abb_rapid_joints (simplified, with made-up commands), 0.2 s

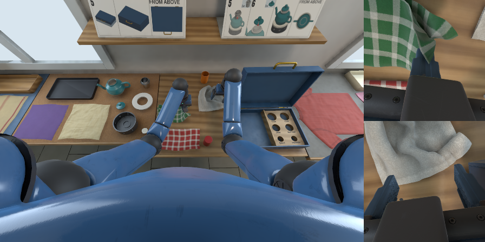R joints 3 24 92 1 -103 -3, 608 -240 110, 21 0 -98, 0 -100 0, 90. L joints -24 26 81 6 -104 26, 543 -18 66, 0 -12 -99, 0 -99 12, 3. Torso joints 678. Base. Head 0 63. Camera 94 0 784, 45 0 -89, 0 -100 0
T_ROB_R: MoveAbsJ [3.0,23.6,91.9,0.8,-103.5,-2.8], v10, fine, tool0;
T_ROB_R: g_MoveTo 89.6;
T_ROB_L: MoveAbsJ [-24.1,26.0,80.6,6.4,-103.7,25.8], v10, fine, tool0;
T_ROB_L: g_MoveTo 2.6;
Set_torso [678.1];
Set_base [0.0,0.0,0.0];
Set_head [0.1,63.0];

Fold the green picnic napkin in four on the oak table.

T_ROB_L: MoveAbsJ [-21.7,24.7,83.5,9.0,-104.6,24.3], v80, fine, tool0;
T_ROB_L: g_MoveTo 0.5;
